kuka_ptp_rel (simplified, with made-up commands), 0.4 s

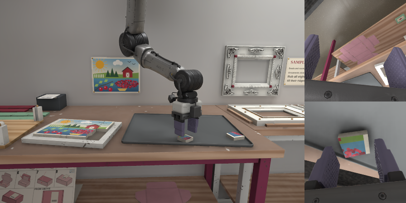R joints -15 30 -82 103 -11 -72 4, -31 -91 43, 0 0 -100, -99 13 0, 53. L joints 48 -2 -61 69 40 -96 56, 525 -64 276, 0 0 -100, 0 -100 0, 94. Torso joints 678. Base. Camera 530 309 292, -68 -70 -21, -71 70 1

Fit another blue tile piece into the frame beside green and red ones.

R: PTP_REL {A1 0.36, A2 -0.56, A3 -0.04, A4 -2.27, A5 0.17, A6 1.66, A7 -0.28}
